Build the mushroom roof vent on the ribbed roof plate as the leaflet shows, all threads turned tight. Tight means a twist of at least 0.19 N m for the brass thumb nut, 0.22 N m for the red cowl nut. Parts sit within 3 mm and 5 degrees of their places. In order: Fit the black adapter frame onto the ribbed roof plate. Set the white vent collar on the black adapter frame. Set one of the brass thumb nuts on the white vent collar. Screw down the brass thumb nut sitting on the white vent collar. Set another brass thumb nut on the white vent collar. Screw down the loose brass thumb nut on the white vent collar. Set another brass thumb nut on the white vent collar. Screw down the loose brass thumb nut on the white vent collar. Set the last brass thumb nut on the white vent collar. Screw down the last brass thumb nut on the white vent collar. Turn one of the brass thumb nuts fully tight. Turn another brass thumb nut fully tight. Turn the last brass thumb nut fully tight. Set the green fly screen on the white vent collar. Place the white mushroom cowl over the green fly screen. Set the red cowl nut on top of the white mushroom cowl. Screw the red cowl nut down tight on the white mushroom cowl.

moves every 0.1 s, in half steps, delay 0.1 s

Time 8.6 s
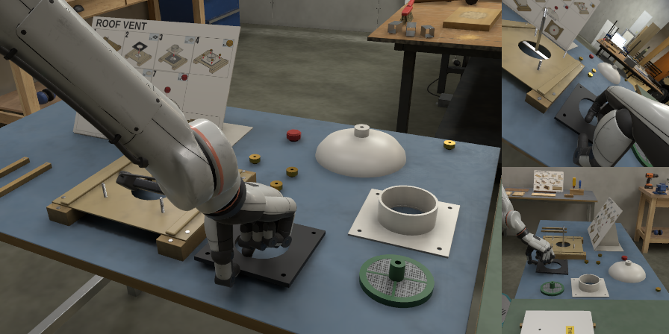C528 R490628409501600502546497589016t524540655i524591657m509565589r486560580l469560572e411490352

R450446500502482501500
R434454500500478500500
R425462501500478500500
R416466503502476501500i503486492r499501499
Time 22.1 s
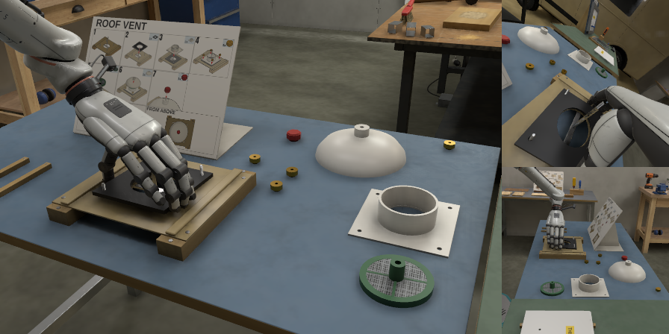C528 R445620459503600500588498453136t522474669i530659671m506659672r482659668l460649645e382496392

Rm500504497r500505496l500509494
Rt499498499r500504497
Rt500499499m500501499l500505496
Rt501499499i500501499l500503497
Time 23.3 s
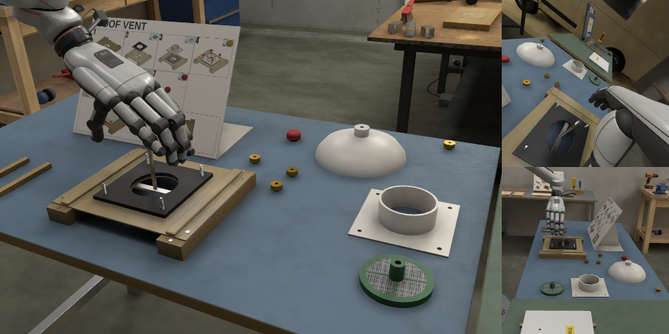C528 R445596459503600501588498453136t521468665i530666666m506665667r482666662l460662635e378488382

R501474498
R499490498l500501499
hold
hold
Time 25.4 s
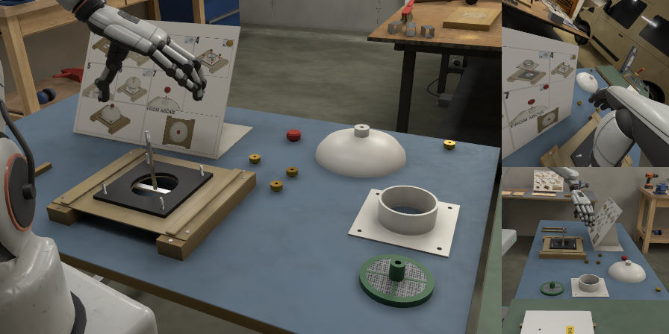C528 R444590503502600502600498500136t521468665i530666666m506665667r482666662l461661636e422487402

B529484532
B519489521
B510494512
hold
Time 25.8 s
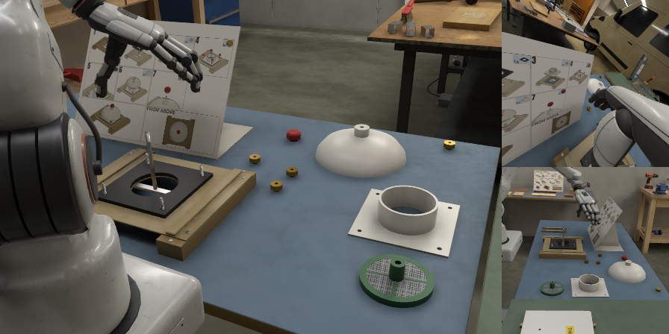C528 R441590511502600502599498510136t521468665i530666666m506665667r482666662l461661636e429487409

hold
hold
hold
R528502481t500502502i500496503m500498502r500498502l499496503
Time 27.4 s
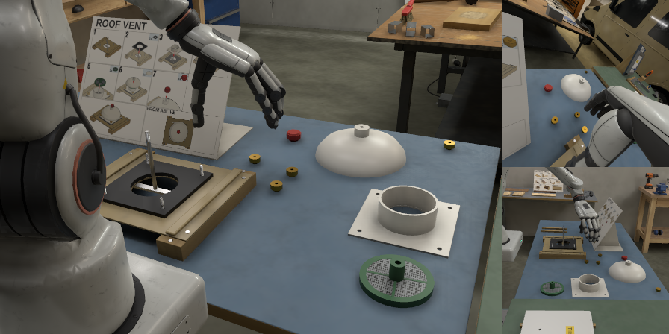C528 R490597482500600502600500504119t521496677i530636678m506637678r482637673l461637651e445476389

R589510444499506498500t500499500i500501500
R587510442
R589510444501504498500
R589510444500506500500
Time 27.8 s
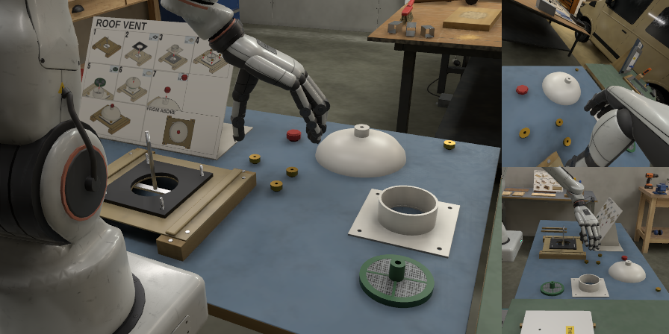C528 R509600471500600501600500502118t521497677i530636678m506636678r482637673l461637651e449475385

R591512445
R589512444499504498500
R589512442499504498500
R589510444499506498500
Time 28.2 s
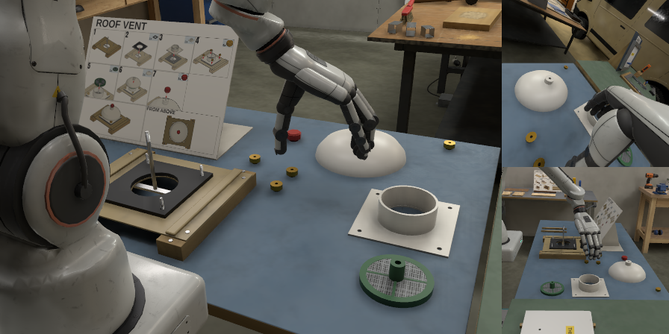C528 R528603459499600501600501499118t521497677i530636678m506636678r482637673l461637651e454475383

R588510446
R588512446499504498500
R586512446499504498500
R578516452499504498500
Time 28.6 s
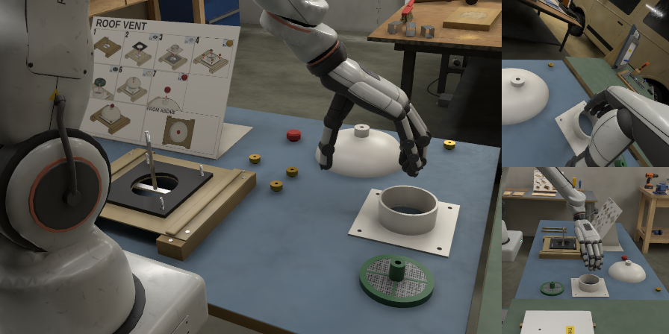C528 R548605448498600501600502496118t521497677i530636678m506636678r482637673l461637651e461477384

R565520460501504496500
R541526474
R520524489499502498500
R507516498
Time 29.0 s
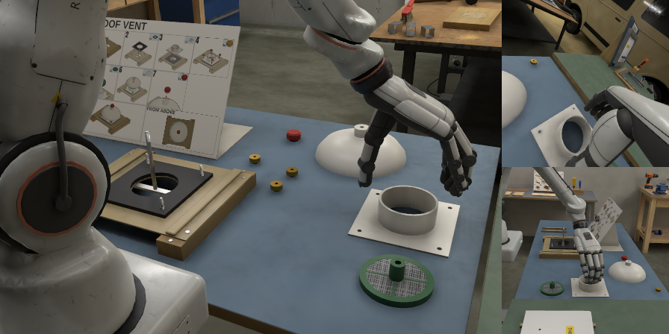C528 R561610439498600501600502494118t521497677i530636678m506636678r482637673l461637651e469479385

hold
hold
R498498499501500498500
R499498498
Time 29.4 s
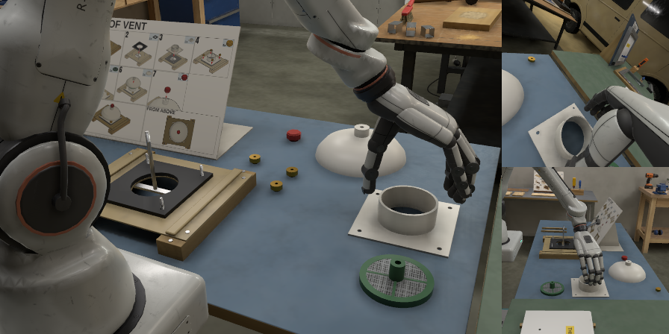C528 R562613439499600500600501493118t521497677i530636678m506636678r482637673l461637651e470480386

hold
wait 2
R498498499
R498500501
hold
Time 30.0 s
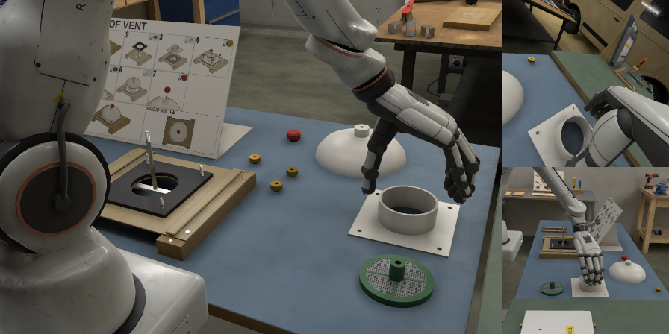C528 R562613439499600500600501493118t521497677i530636678m506636678r482637673l461637651e470480386

R498498499
hold
hold
R497518497
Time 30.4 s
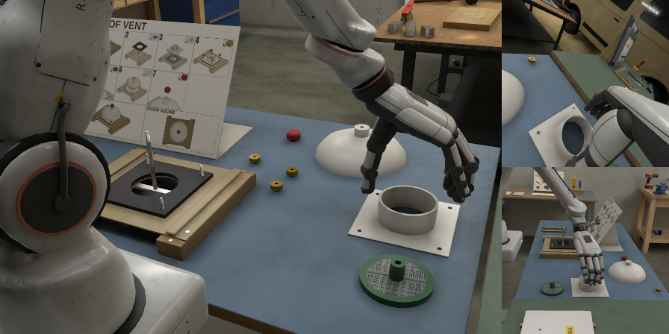C528 R562612439499600500600501493118t521497677i530636678m506636678r482637673l461637651e470480386

R497536497
R496542499
R498530499501500498500
R498516499
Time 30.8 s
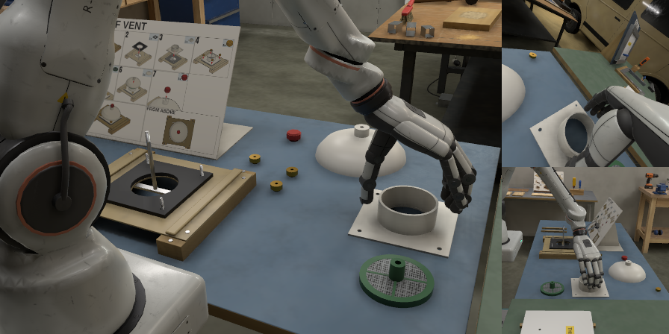C528 R562619439499600500600501493118t521497677i530636678m506636678r482637673l461637651e473482388

hold
hold
R499498498t500502500i500497500m500497500r500497500l500497501
Rt500507500i500491500m500491500r500492500l500492503
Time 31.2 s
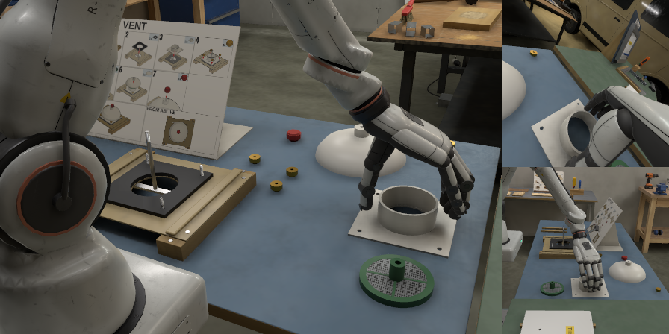C528 R562621439500600500600500493118t521497677i530636678m506636678r482637673l461636651e474483389

Rt500511500i500488500m500487500r500488500l500488503
Rt500510500i500488500m500488501r500488500l499494501
Rt500510499i500490500m500490500r500489500
Rt500498500i500502500m500499500r500495500l499504498
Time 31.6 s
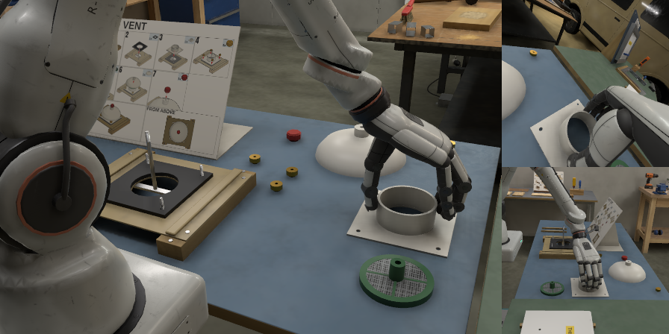C528 R562621439500600500600500493094t521507677i530623678m506622678r482622673l462619657e474483389

Rt500508500i500497500m500499499r500497500l499502498
Rt501519500i500492500m500497499
Rt501527499i500486500m500494499
hold
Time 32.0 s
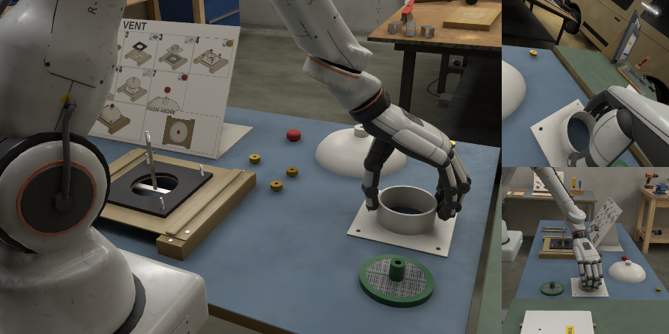C528 R562621439500600500600500493093t521509677i530623678m506623678r482619673l461620656e474483389

Rt501526498i499483499m500490499r500497500l500498500
hold
hold
R492466500
R480434503
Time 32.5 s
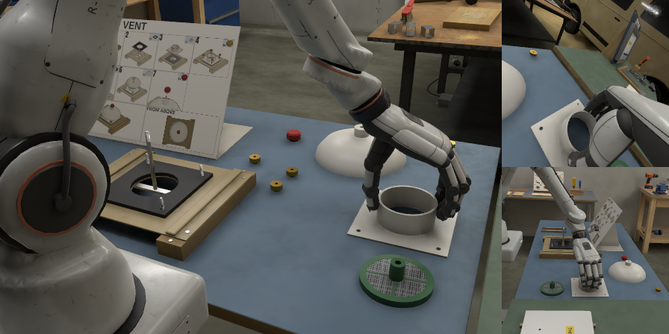C528 R562621439500600500600500493092t521509677i530623678m505622678r483616673l461619655e473482388

R460414509
R440416512
R429416515
R425420516
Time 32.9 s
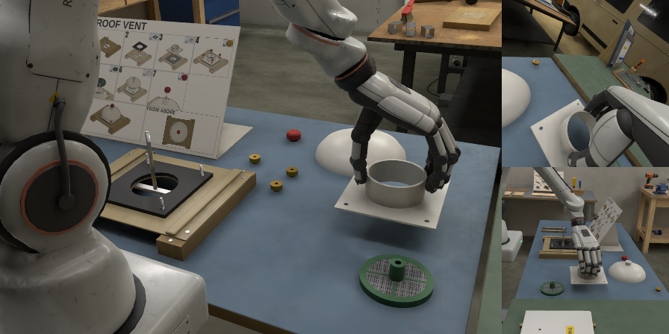C528 R554606441501600501600499493092t521509677i530623678m505622678r482616673l461619655e463477382

R425422516499500502500
R425424516
R424422518
R424426518499500504500
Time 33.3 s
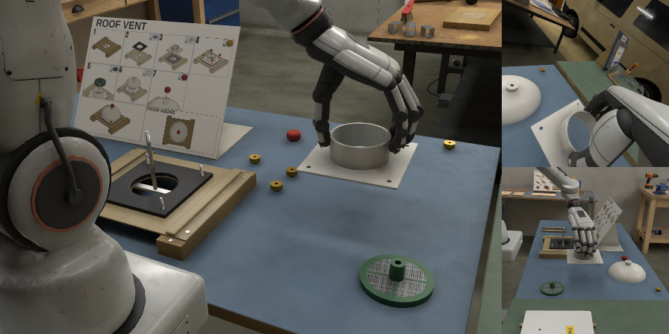C528 R538589444502600501600498493092t521509677i530623678m505622678r482616673l461619655e449472371

R420432519
R411442520
R402460522
R398478523
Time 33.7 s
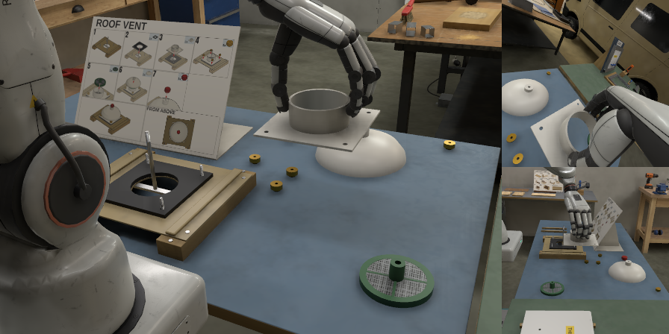C528 R518574448501600501600499492092t521509677i530623678m505622678r482616673l461619655e440472359

R398492523
R395498524
R395502524
R395506524
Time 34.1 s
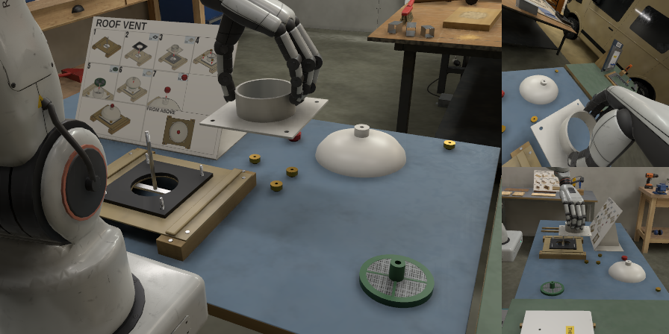C528 R499572452502600500600499492092t521509677i530623678m505622678r482616673l461619655e440472356

R395510524499500504500
R395514524
R395516524
R397520525501500504500
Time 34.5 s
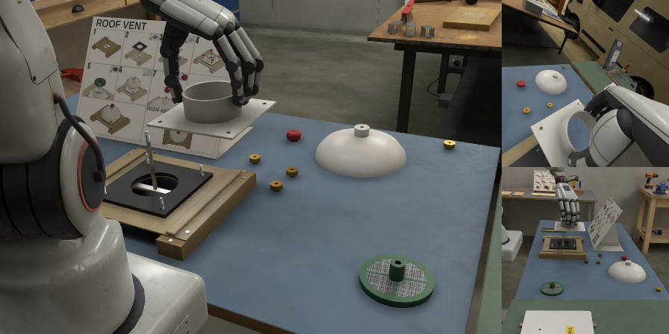C528 R476574457502600500600498492092t521509677i530623678m505622678r482616673l461619655e441472359

R398524523
R405534521t500525498
R424558518
R447580512
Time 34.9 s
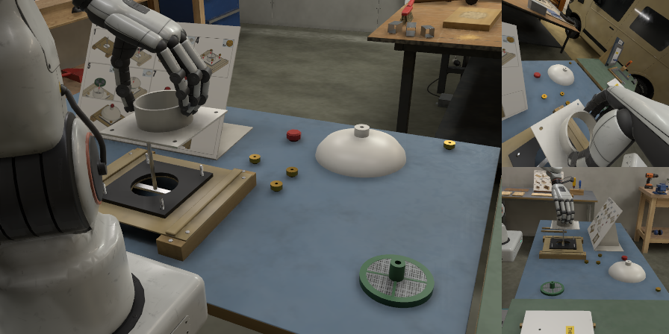C528 R454580462501600500600499491092t521509677i530623678m505622678r482616673l461619655e439472368

R472588504
R492580500501500502500
R501562498
R502542499
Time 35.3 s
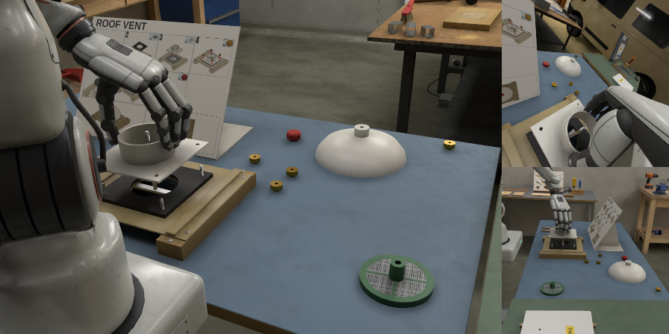C528 R447597464501600500600499491092t521509676i530623678m505622678r482616673l461619655e436474380

R502520499
hold
R501496498
hold
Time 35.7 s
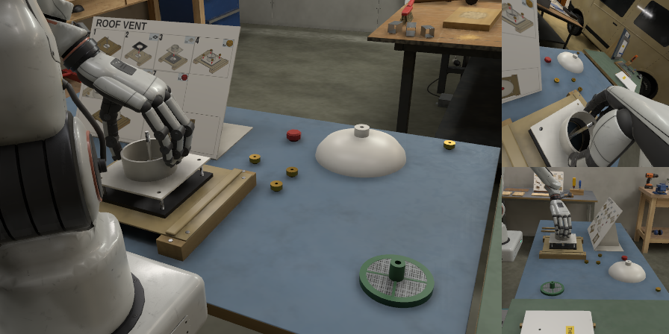C528 R447603464500600500600500491092t521509676i530623678m505622678r482616673l461619655e435475384

hold
hold
R502498499
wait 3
R502500499
R504502499
R504504499
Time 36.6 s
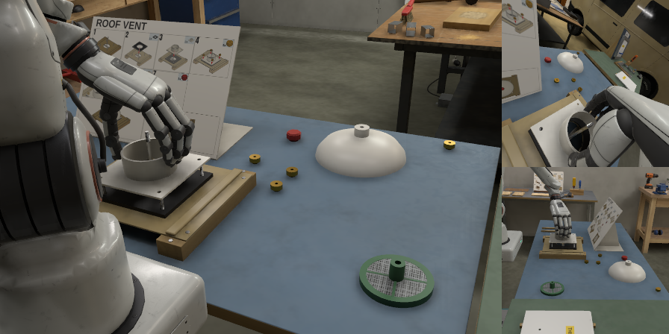C528 R447603464500600500600500491092t521509676i530623678m505622678r482616673l461619655e435475384

R504506499499502502500
R502508499
R502508499500500500500
R501508498
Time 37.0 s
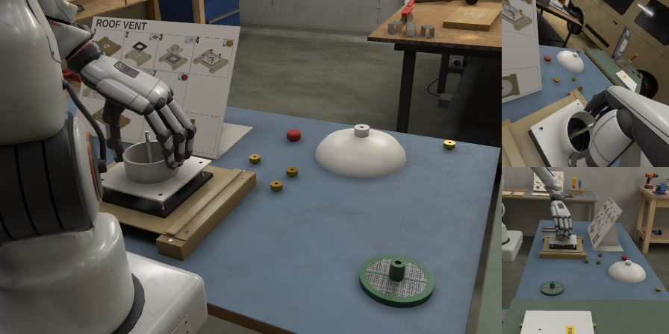C528 R448605464499600500600501491092t521509676i530623678m505622678r482616673l461619655e435475385

R501508498
R501510498
R501510496
R501508496
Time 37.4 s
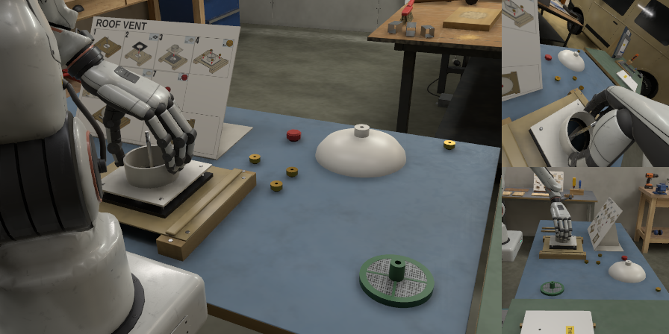C528 R448607464500600500600500491092t521509676i530623678m505622678r482616673l461619655e434476387

R501508498
R501510498
R502510499
R502508499
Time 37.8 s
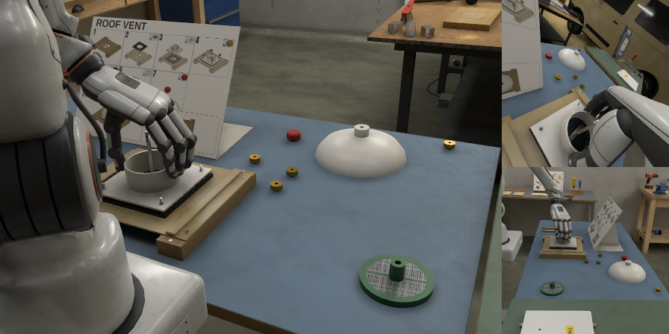C528 R447610464500600500600500491092t521509676i530623678m505622678r482616673l461619655e434476388

R501508498
R501506498
R501498498
hold
hold
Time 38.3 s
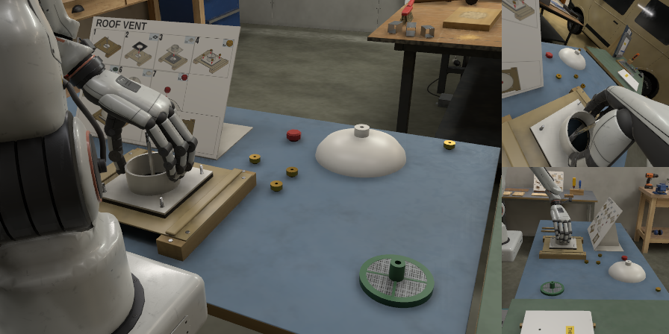C528 R448611464500600500600500491092t520509676i530623678m505622678r482616673l461619655e433476389

hold
Rt502526499m501491499
hold
Rt501513500i500492500m500495500
Rt499500500i499500500m499500500
Rt500499500i500501500m500501500r500501500l500501500
Rt500499500i500502500m500502500r500502500l500502500
Rt500499500i500502500m500502500r500503500l500503500
Rt500498500i500503500m500503500r500504500l500503500
Rt500497500i500503500m500503500r500509500l501505500
Rt501498500r500509500l501505500
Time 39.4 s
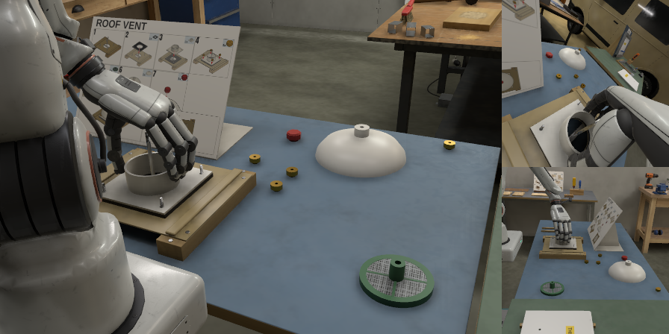C528 R447611464500600500600500491099t520506676i530627678m505626678r482620673l461623655e433476389

Rt501500500r500507500
Rl499504499
R501486496t500497500i500503500m500504500r500504500l499508497
R501462496t500497500
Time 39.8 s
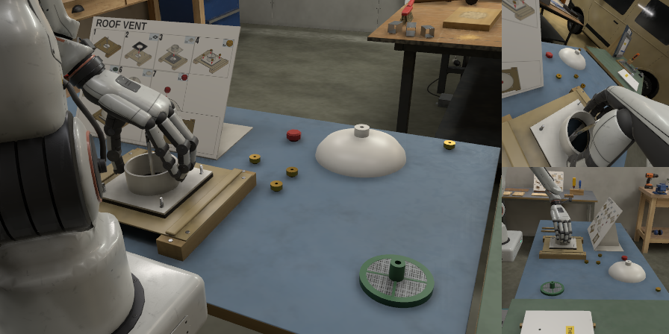C528 R447611464500600500600500491102t521505676i530628678m505627678r482628673l462626655e433476389

R506436500r500503500
R514420502
R524422505
R535436508
